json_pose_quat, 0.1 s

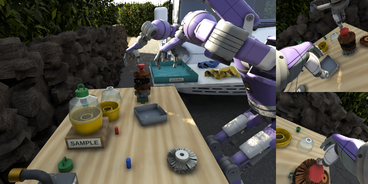R 647 -187 230, 0 0 -100, 93 -37 0, 41, tips 18 27 123, 24 83 126, 6 82 125, -10 40 66. L 477 -2 257, 0 0 -100, -100 0 0, 62, tips 15 -8 124, 24 -85 125, 6 -86 125, -10 -40 66. Base. Camera 651 820 466, -3 -92 -38, -100 5 -5
{"right": {"position": [0.647, -0.187, 0.230], "rotation": [0.001, 0.827, 0.562, 0.000], "gripper": 0.041, "thumb": [0.018, 0.027, 0.123], "index": [0.024, 0.083, 0.126], "middle": [0.006, 0.082, 0.125], "ring": [-0.010, 0.040, 0.066]}, "left": {"position": [0.477, -0.002, 0.257], "rotation": [0.000, 0.707, -0.707, 0.000], "gripper": 0.062, "thumb": [0.015, -0.008, 0.124], "index": [0.024, -0.085, 0.125], "middle": [0.006, -0.086, 0.125], "ring": [-0.010, -0.040, 0.066]}, "base": [0.000, 0.000, 0.000]}

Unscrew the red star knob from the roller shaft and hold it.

{"right": {"position": [0.638, -0.171, 0.229], "rotation": [0.001, 0.827, 0.562, 0.001], "gripper": 0.055, "thumb": [0.021, 0.012, 0.124], "index": [0.024, 0.084, 0.126], "middle": [0.006, 0.083, 0.125], "ring": [-0.010, 0.040, 0.065]}, "left": {"position": [0.476, -0.002, 0.258], "thumb": [0.015, -0.009, 0.124], "index": [0.024, -0.086, 0.125], "middle": [0.006, -0.085, 0.125]}}
